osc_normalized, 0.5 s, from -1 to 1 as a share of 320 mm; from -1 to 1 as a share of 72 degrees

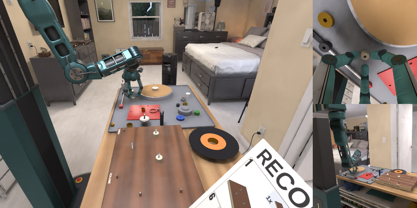R 375 184 36, 0 0 -100, 41 -91 0, 29, tips 0 -23 152, 20 11 152, -19 11 152. Base. Camera 445 -671 423, 7 88 -47, 100 -8 -1

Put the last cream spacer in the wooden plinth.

[-0.001, 0.001, -0.036, 0.000, 0.000, 0.000, 0.61, 0.000, 0.000, 0.000, 0.000, 0.000, 0.000, 0.000, 0.000, 0.000, 0.000, 0.000, 0.000]
